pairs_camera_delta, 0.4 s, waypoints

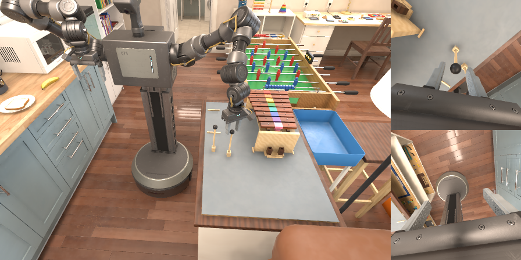R -486 -244 994, 0 74 67, -99 -8 9, 110. L 175 0 1000, 0 74 67, -90 30 -33, 44. Base. Camera 866, 0 -74 -67

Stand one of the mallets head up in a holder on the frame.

R: position x=+0 y=+0 z=+0 | L: position x=+0 y=+7 z=+7 rotation rx=-0.1 ry=+0.0 rz=+0.0 | base forward=+0 left=+0 turn_left=+0.0
